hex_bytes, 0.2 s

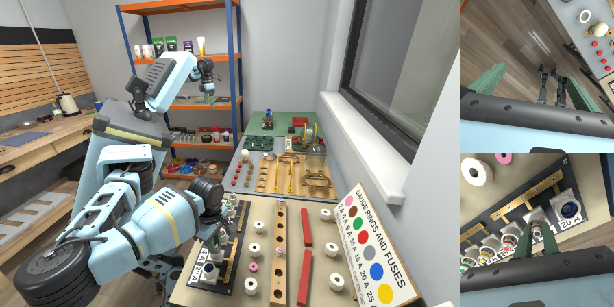R -80 545 429, 1 100 0, -51 1 -86, 19. L -137 305 1190, 0 100 0, 37 0 -93, 110. Base. Camera 1461, -3 47 88, 100 6 0

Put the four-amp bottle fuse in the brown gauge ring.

7F97F27F37EA7FF801B9E800800800800800800000800800800
